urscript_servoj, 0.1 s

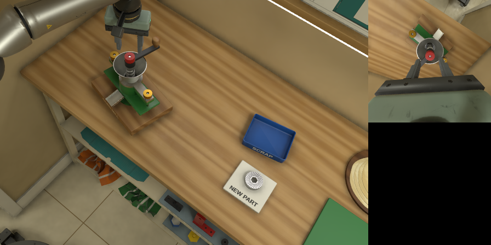R joints -18 57 -51 45 40 91 133, 717 -2 271, 0 0 -100, -52 85 0, 47. Torso joints 579. Base. Camera 228 -472 1052, 44 23 -87, 60 -79 10
servoj([-0.3071, 0.9879, -0.8903, 0.7831, 0.7039, 1.5884, 2.3160])
rq_move(146)
set_torso([0.579])
set_base([0.000, 0.000, 0.0000])

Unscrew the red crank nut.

servoj([-0.3169, 0.9971, -0.9128, 0.8061, 0.7317, 1.5795, 2.5257])
